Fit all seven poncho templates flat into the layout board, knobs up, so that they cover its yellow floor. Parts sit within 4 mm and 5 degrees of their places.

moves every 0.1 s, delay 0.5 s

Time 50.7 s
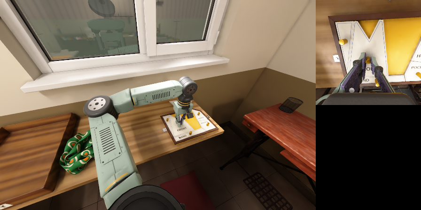C542 R533630349501600500596499528018e448577318 E486540

R498493499499500500510
R494483498499499500500
R483471494500496500500
R470463490500494501500
R459473486500492500500
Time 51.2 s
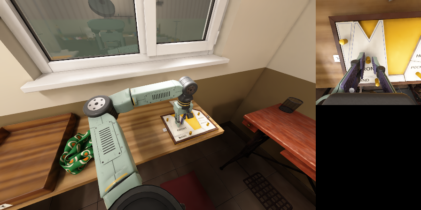C542 R533629349501600501596499528020e448577318 E486540

R453488484500491500500e462488464
R450498483499490500500e462485458
R450499483499490501500e464491457
R449500483499490501500e465500456
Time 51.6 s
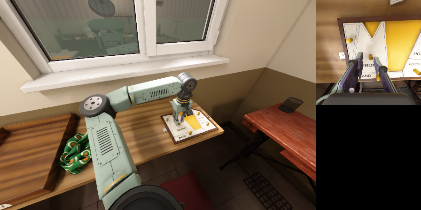C542 R528620347501600501595499532030e442572313 E486540

R450501483499490500500
R450500483500490500500
R449500482500490500500
R450500483499490501500e480496450
